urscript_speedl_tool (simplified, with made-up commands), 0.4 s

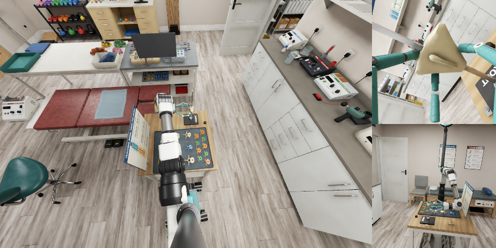R 48 917 703, 99 8 11, -8 100 5, 60, tips 0 -34 200, 47 26 200, -18 13 202. Base. Head -98 60. Camera 1902, 0 87 50, 100 0 0

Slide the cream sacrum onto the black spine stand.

speedl(in_tool([0.008, 0.154, 0.011, 0.00, 0.00, 0.00]), a=5)
rq_move(189)
set_thumb([0.000, 0.000, 0.000])
set_index([0.000, 0.000, 0.000])
set_middle([0.000, 0.000, 0.000])
set_base([0.000, 0.000, 0.000])
set_head([0.00, 0.00])
